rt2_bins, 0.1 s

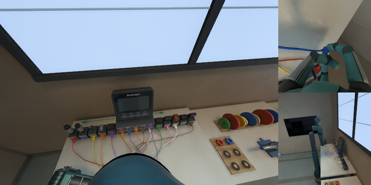R 199 420 59, 15 60 -79, 19 76 62, 25, tips 0 29 107, 14 8 150, -14 8 149. Base. Head -8 45. Camera 110 -12 849, 70 -10 -71, -14 -99 0

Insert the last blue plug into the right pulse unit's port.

0 136 127 130 128 127 114 238 128 128 128 128 128 128 128 128 128 128 128 128 128 128
